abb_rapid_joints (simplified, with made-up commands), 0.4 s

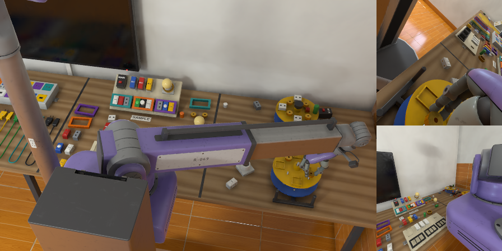R joints 64 79 281 13 -113 -158, 356 -563 118, 0 -1 -100, -10 99 -1, 17, tips 14 31 122, 23 63 123, 6 62 123, -8 29 64, -17 31 56. Torso joints 702. Base. Camera -623 -305 1312, 68 13 -72, 19 -98 0
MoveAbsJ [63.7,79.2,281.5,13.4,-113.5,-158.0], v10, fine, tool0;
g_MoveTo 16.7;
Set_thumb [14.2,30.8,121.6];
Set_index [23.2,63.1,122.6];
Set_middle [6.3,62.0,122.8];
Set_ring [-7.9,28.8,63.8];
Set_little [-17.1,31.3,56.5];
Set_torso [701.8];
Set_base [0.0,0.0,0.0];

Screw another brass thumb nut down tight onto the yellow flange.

MoveAbsJ [63.4,78.9,287.6,13.1,-114.3,-156.0], v80, fine, tool0;
g_MoveTo 1.9;
Set_thumb [15.1,42.8,117.6];
Set_index [22.3,56.3,120.9];
Set_middle [5.8,54.7,119.5];
Set_ring [-8.2,29.2,62.2];
Set_little [-16.1,30.9,57.9];
